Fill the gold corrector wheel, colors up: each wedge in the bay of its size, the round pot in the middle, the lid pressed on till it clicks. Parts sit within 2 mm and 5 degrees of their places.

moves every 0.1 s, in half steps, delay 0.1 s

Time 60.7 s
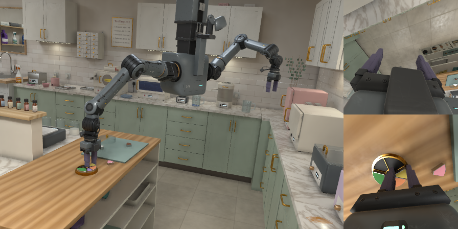C513 R406651582500600500558500582032e452523602 L681558740500600500429500429094e631474796

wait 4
R502502501500500500510
R502502501500500500506
hold
hold
hold
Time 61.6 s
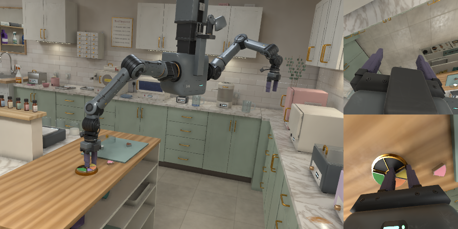C513 R406651582500600500558500582039e452523602 L681558740500600500429500429094e631474796

hold
hold
hold
R499494502
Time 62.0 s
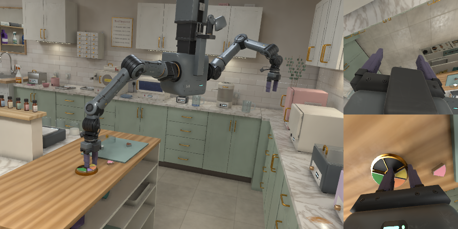C513 R406651582500600500558500582038e452523602 L681558740500600500429500429094e631474796

R501482503
R515472510500498500500
R535468523500494500500
R555476541500492500505
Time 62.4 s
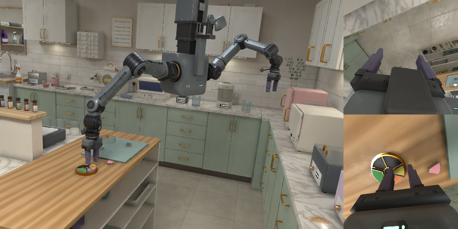C513 R409646585500600500556500583038e457519600 L681558740500600500429500429094e631474796

R574488556501490498500
R576498557503490499500
R567504549500490500500
R545508535500494500500e532496492
